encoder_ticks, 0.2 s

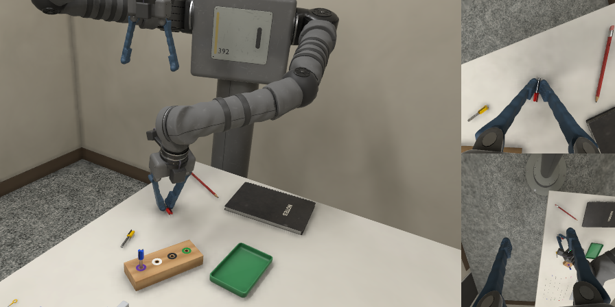R joints 97 54 -68 130 -120 138 -145, 354 -217 324, 0 0 -100, 13 99 0, 124. L joints 73 -5 -89 51 -119 97 -117, 537 -122 15, -21 -16 -97, -61 79 0, 5. Camera 1349 80 574, -90 -5 -44, -10 99 9
3157,2664,1276,3529,679,3622,402,124,2879,1987,1039,2627,690,3153,714,5

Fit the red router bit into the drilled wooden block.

3157,2664,1276,3529,679,3622,402,124,2880,1990,1039,2634,691,3155,717,6
